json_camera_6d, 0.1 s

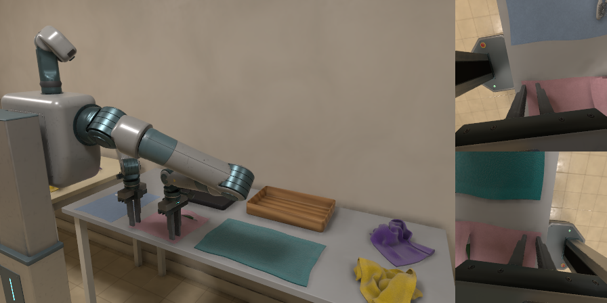R -216 343 1345, 0 96 29, -53 25 -81, 25. L -410 311 1452, -1 96 29, 48 -25 84, 25. Base. Camera 1532, 1 -96 -28
{"right": {"position": [-0.216, 0.343, 1.345], "rotation": [0.846, 0.157, -0.510, -0.534, 0.246, -0.809], "gripper": 0.025}, "left": {"position": [-0.410, 0.311, 1.452], "rotation": [-0.875, -0.145, 0.462, 0.484, -0.253, 0.838], "gripper": 0.025}, "base": [0.000, 0.000, 0.000]}

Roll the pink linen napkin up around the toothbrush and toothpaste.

{"right": {"position": [-0.218, 0.352, 1.345], "rotation": [0.846, 0.157, -0.510, -0.534, 0.240, -0.811], "gripper": 0.025}, "left": {"position": [-0.412, 0.321, 1.452], "rotation": [-0.875, -0.144, 0.462, 0.484, -0.248, 0.839], "gripper": 0.025}, "base": [0.000, 0.000, 0.000]}
